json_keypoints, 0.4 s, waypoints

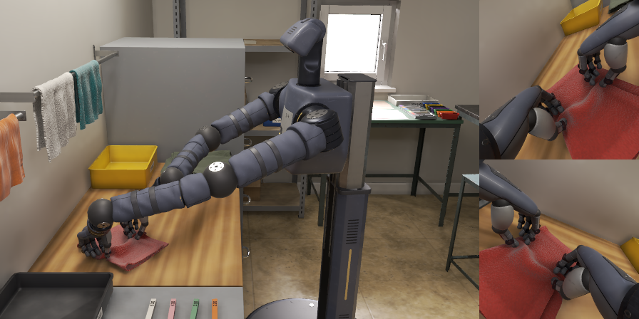R 617 125 20, 11 14 -98, 91 -41 5, 11, tips 17 37 122, 21 60 125, 4 66 124, -12 63 122, -28 62 109. L 695 217 19, -11 -14 -98, -56 83 -5, 14, tips 17 -36 122, 21 -63 125, 4 -67 124, -13 -63 122, -28 -64 110. Base. Camera 479 1458 731, -13 -93 -33, -99 14 1
{"right": {"points": [602.7, 108.1, 138.4, 602.4, 131.5, 19.7, 630.6, 118.7, 21.1], "thumb": [16.8, 36.8, 122.5], "index": [20.9, 59.5, 124.7], "middle": [4.3, 65.9, 124.3], "ring": [-12.4, 63.0, 122.4], "little": [-27.8, 62.4, 109.4]}, "left": {"points": [708.3, 233.5, 137.4, 685.4, 231.2, 18.4, 704.3, 203.3, 20.1], "thumb": [16.5, -36.2, 122.4], "index": [20.6, -63.2, 124.6], "middle": [3.9, -66.7, 124.3], "ring": [-12.6, -62.7, 121.9], "little": [-28.0, -64.4, 109.5]}, "base": [0.0, 0.0, 0.000]}

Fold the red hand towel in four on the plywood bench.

{"right": {"points": [602.5, 107.9, 135.2, 592.0, 136.0, 16.2, 639.1, 114.4, 18.2], "thumb": [15.1, 22.0, 124.3], "index": [21.0, 69.4, 125.1], "middle": [4.3, 70.0, 125.6], "ring": [-12.4, 70.3, 121.4], "little": [-27.8, 72.5, 109.5]}, "left": {"points": [708.3, 235.4, 131.9, 679.5, 241.2, 12.7, 708.6, 198.4, 14.8], "thumb": [14.6, -22.3, 124.8], "index": [20.6, -70.4, 125.9], "middle": [3.9, -69.8, 125.5], "ring": [-12.6, -70.5, 121.8], "little": [-27.0, -71.9, 109.5]}}
